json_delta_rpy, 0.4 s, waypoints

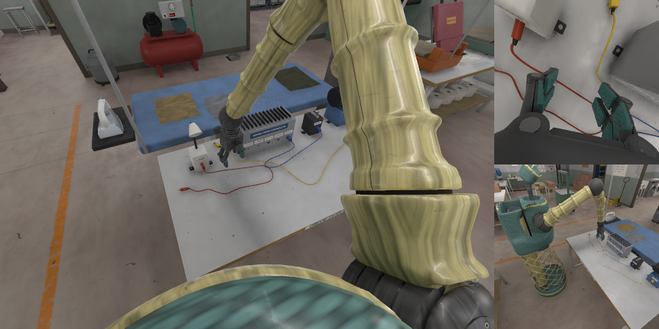R 738 -261 86, 14 -2 -99, 20 -98 4, 72. Base. Head -26 47. Camera 123 -37 738, 61 -30 -73, -44 -90 0

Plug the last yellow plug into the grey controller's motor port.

{"arm": {"position": {"x": 160.0, "y": -0.4, "z": -20.3}, "rotation": {"roll": 0.0, "pitch": -1.7, "yaw": 2.8}}}
